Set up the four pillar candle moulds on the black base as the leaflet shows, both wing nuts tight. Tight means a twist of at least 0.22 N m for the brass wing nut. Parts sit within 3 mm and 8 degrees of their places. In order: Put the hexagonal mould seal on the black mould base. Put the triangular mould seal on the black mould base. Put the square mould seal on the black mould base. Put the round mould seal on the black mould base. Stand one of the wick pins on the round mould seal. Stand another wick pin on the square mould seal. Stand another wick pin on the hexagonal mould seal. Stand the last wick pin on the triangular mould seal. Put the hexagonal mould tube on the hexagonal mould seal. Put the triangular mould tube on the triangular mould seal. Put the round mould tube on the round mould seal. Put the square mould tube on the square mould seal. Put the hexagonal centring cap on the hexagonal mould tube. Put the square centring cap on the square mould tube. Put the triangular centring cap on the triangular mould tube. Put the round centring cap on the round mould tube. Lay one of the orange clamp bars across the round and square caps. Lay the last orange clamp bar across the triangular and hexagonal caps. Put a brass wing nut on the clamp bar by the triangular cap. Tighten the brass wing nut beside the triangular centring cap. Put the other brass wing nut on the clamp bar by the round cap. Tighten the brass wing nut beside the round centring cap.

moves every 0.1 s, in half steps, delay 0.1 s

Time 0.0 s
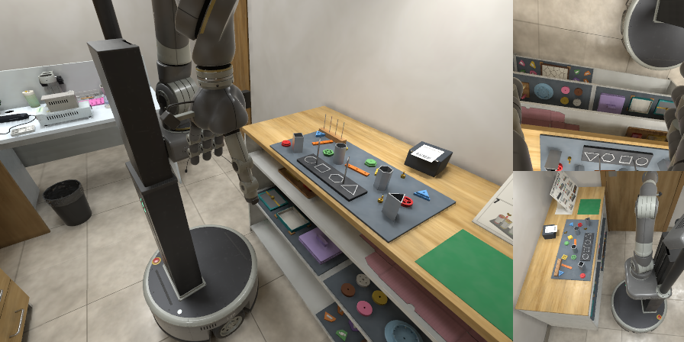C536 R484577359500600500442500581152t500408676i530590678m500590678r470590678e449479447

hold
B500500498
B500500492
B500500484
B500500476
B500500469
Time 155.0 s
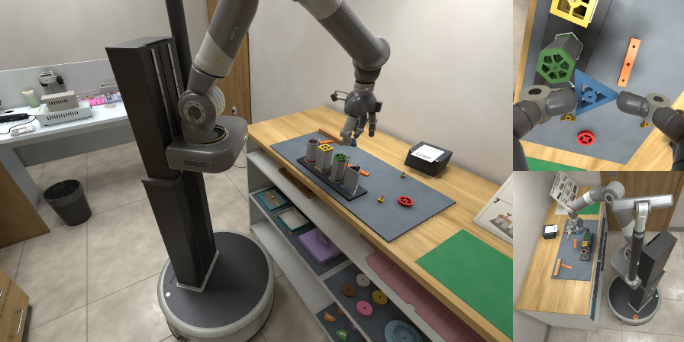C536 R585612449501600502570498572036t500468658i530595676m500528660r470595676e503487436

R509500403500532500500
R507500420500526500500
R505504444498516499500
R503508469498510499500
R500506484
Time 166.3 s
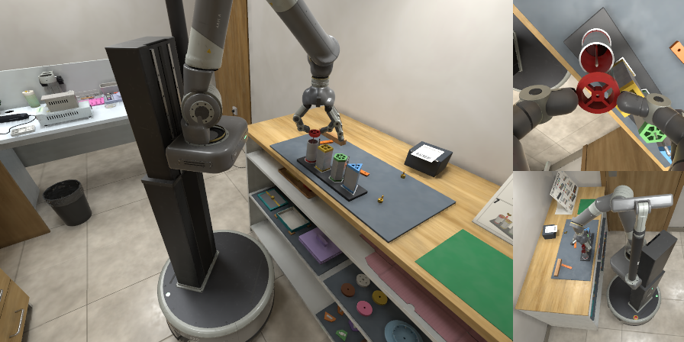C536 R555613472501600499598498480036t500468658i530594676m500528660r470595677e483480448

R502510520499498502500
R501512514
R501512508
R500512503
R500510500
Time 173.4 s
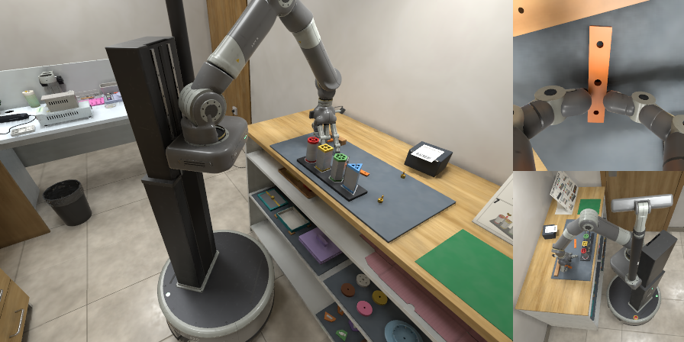C536 R573646516500600500522500403010t500481658i530616665m500515661r470613666e515505481

R491420464500460500500t500507496i500497502r500494503
R487412450500446500500t500508496m500489494r500495503
R486410436499434502500i500496502m500488494r500494503
R484416429499426502500i500495503m500487493r500495503
R484430426499422502500t500509495i500494504r500495503
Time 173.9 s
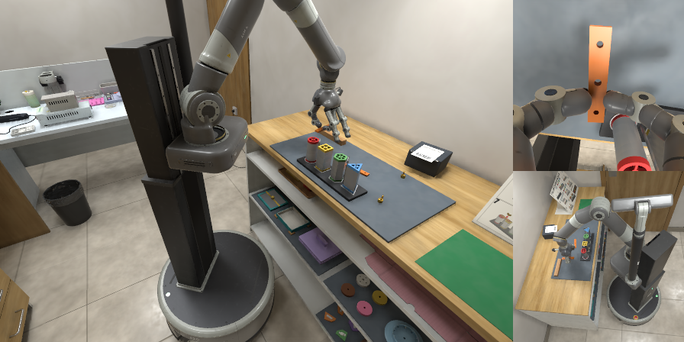C536 R570623503501600500565500424010t500481658i530609669m500515661r470604671e505492466

R482446425499420502500i500493504m500486492r500495503
R484468426499420502500
R484486426497422503500t500510494i500496502m500485491r500496502
R484494423497420503500i500495502r500496502
R484498423499420502500
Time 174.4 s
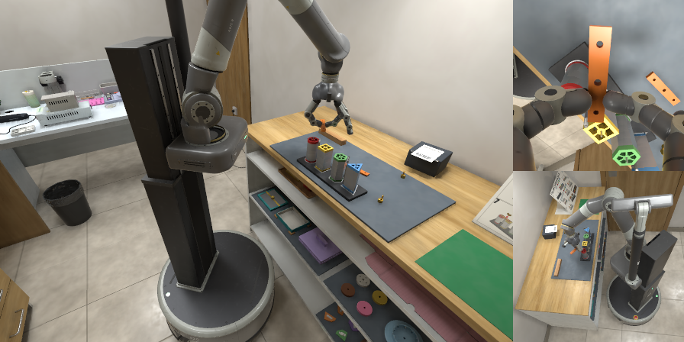C536 R565613482501600500600499491010t500481658i530601674m500515660r470598675e494484452

R484500432499428502500i500495502
R487500444499442502500
R491502461499458502500
R495506475499474502500
R498506487499486502500
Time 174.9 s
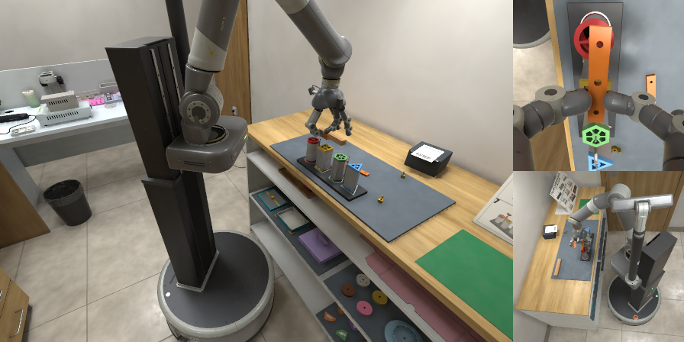C536 R562613467500600500589500545010t500481658i530595676m500515660r470596676e489481445

hold
R500500500498500499500
hold
hold
R501502498502500501500
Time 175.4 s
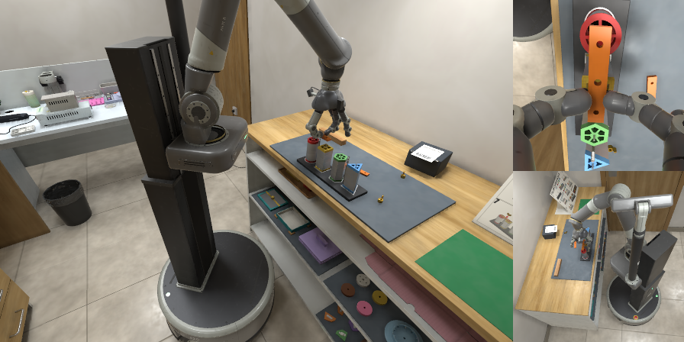C536 R562614466500600499587500549010t500481658i530595676m500515660r470596676e489481445

R501508498
R501510498
R500510500
R499508502
R500508500
